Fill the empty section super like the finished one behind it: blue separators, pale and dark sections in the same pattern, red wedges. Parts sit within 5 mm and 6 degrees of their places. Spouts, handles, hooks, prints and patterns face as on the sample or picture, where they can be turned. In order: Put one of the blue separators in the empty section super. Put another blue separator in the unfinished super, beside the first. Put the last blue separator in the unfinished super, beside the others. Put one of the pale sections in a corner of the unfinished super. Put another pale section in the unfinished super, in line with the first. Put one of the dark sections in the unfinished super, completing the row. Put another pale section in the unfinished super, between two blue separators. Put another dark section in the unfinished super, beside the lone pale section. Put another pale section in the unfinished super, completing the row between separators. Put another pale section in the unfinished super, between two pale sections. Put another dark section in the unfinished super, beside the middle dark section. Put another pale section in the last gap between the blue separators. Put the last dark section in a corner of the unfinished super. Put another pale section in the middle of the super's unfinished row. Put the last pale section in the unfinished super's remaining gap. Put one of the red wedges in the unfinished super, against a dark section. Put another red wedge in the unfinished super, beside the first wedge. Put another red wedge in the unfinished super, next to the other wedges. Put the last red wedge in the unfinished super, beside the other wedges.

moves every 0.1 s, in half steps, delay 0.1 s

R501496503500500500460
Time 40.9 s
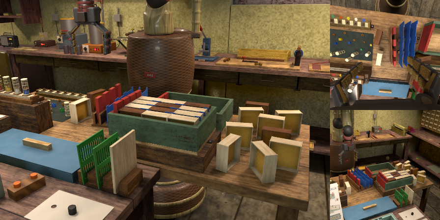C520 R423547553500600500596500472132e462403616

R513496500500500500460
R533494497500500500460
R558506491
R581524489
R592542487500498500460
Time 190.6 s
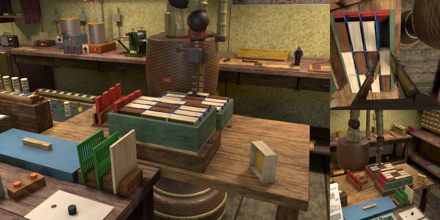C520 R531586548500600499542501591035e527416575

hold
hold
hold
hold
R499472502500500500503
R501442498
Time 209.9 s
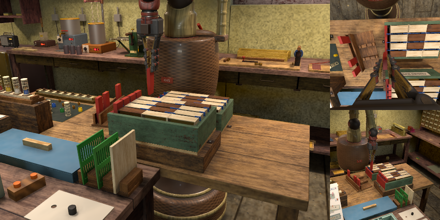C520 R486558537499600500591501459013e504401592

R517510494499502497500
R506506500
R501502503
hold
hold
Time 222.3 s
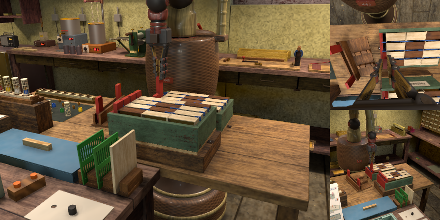C520 R492568544501600498591498459013e505404590

R502568507
R502568507497500501500
R500560506
R499544504500500500521
hold
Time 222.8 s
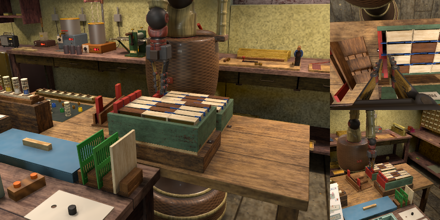C520 R493584544501600499591498458013e501414577

R499504504
hold
R499502504
hold
hold
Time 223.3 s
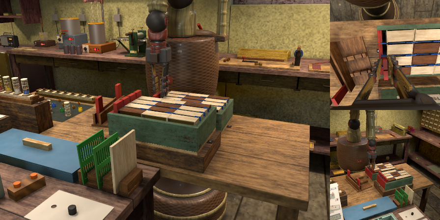C520 R492585544502600499591498458026e501416575

R501496504
hold
hold
hold
R499470502500500500494
R494444506
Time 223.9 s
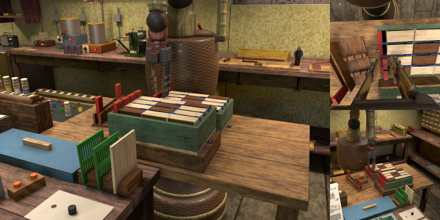C520 R493585544501600499591498458034e501416575

R471434521500496500500
R444442542500494500500
R420462556500492500500
R407482562502492501500
R404496565502490501500
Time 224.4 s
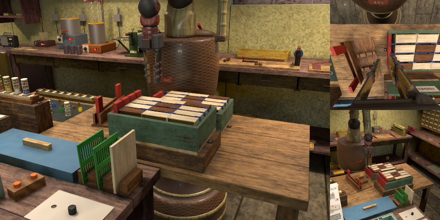C520 R482572551502600498593498462028e498406589

R404498565501490503500
R405500568501490503500
R405502568503490503500
R411506563503490503500
R420508556501492504500
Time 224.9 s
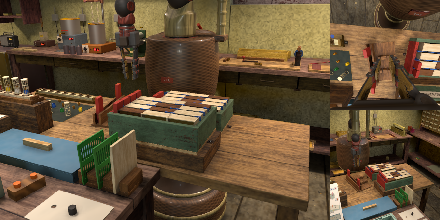C520 R458572568502600499596498471028e485407598

R442512543501494504500
R463512527501496503500
R483510513
R494506506
hold
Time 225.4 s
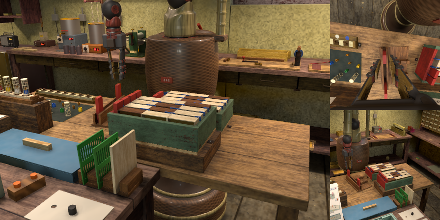C520 R444575577501600499597499475028e476409602

hold
R502498501
hold
hold
hold
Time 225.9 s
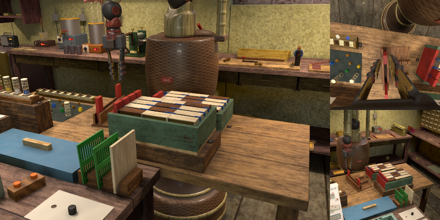C520 R443576578500600499597499475028e475410602

hold
R504498501
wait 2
R502496501
hold
R502506501
R503522503502502501500
R502532505
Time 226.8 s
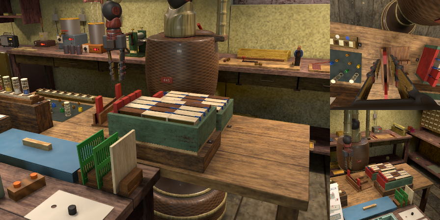C520 R444576577500600499597499475028e475410601

R501534503
R501526503
hold
hold
hold
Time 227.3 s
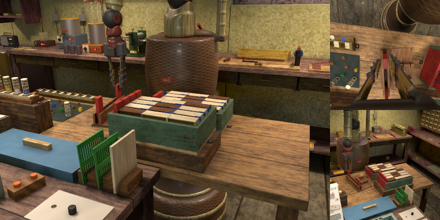C520 R444584578500600500597500474028e471416598

R502498501499500502479
R502500501
hold
hold
hold
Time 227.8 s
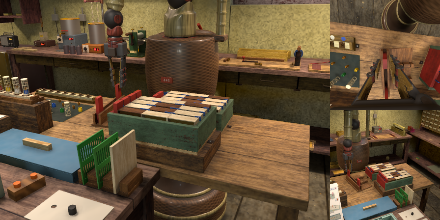C520 R444584578499600500597501474026e471416598

hold
hold
hold
hold
hold
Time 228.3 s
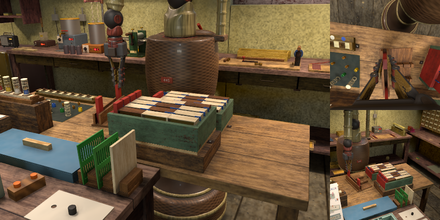C520 R444584578499600500597500474013e471416598

hold
hold
hold
hold
R502470501
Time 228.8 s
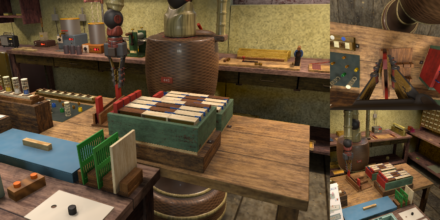C520 R444584578499600500597500474013e471416598

R502440501
R502408501
R511394500
R536400488498504499500
R568418478496506501500
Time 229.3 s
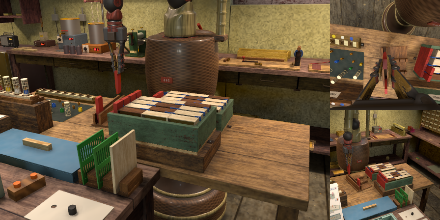C520 R445565577499600499597501474013e482404605

R592444470493508502500
R604462465490508503500
R609476463489508500500
R609482463489508500500
R609488463489510500500
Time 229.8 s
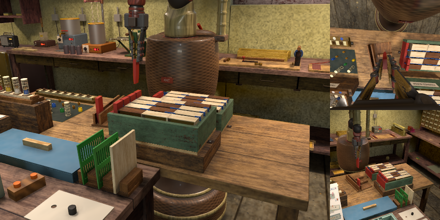C520 R470553568495600493594502467013e504395615

R609494463489510500500
R604504465489508500500
R594514470490508498500
R567524480492506497500
R540528489
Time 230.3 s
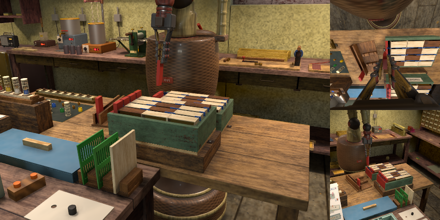C520 R496555559492599485591502459013e514394617

R518522496
R506514500498500499500
hold
hold
R499496502
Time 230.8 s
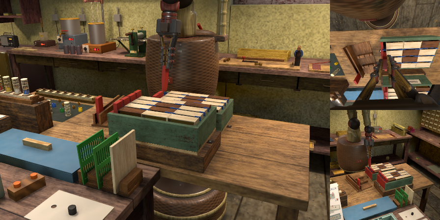C520 R500559558492598484591500458013e514397613

hold
hold
hold
R497496503
hold
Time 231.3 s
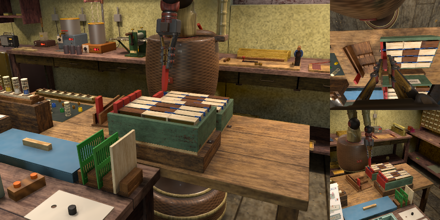C520 R500559558492598484591500458013e514397613

hold
R499498504
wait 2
R498504499
R498512499
R499520502
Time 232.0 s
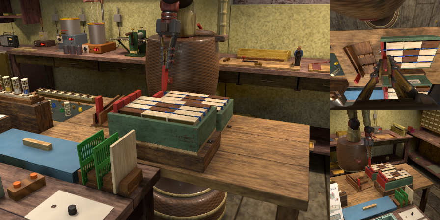C520 R499560558492598484591500458013e514398613

R501522504
R496518499508500496500
R492510487515500493500e477500422
R489514477521500489500
R490520479521500490500
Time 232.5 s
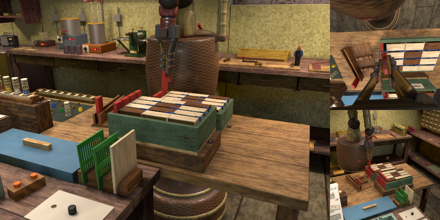C520 R499565557495599490591500459013e511400602

R494540494
R499556504
R500566506e484554445
R501568504
R499560504
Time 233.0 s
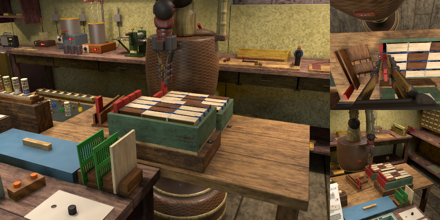C520 R497577553499600499591500459013e506408585

R499542502501500498521
R501518504
R500506506
hold
hold
